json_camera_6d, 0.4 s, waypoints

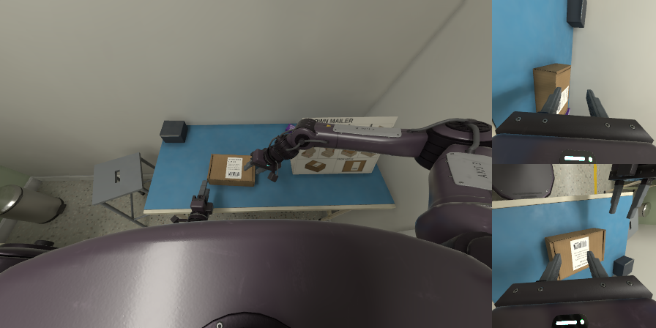R 26 23 688, -50 37 78, -86 -26 -43, 50. L -169 99 693, 4 -73 68, 1 -68 -73, 49. Base. Camera 797, 0 -48 -88
{"right": {"position": [0.026, 0.023, 0.688], "rotation": [-0.046, 0.889, -0.456, -0.865, -0.264, -0.428], "gripper": 0.050}, "left": {"position": [-0.169, 0.099, 0.693], "rotation": [-0.999, -0.034, 0.022, 0.007, -0.679, -0.735], "gripper": 0.049}, "base": [0.000, 0.000, 0.000]}

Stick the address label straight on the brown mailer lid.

{"right": {"position": [0.055, 0.017, 0.662], "rotation": [-0.045, 0.889, -0.457, -0.865, -0.263, -0.428], "gripper": 0.050}, "left": {"position": [-0.196, 0.089, 0.652], "rotation": [-0.999, -0.033, 0.021, 0.007, -0.676, -0.737], "gripper": 0.050}, "base": [0.000, 0.000, 0.000]}
